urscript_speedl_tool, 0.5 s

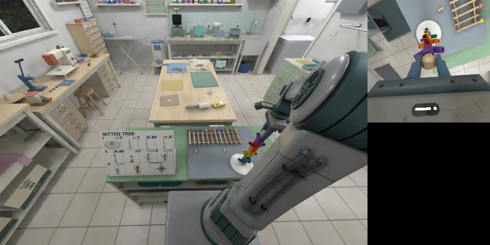R 389 462 372, 0 100 0, 30 0 96, 31. Base. Camera 1604, 0 72 69, 100 0 0

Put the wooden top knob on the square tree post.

speedl(in_tool([0.001, -0.001, 0.000, -0.02, -0.01, 2.05]), a=5)
rq_move(255)
set_base([0.000, 0.000, 0.000])
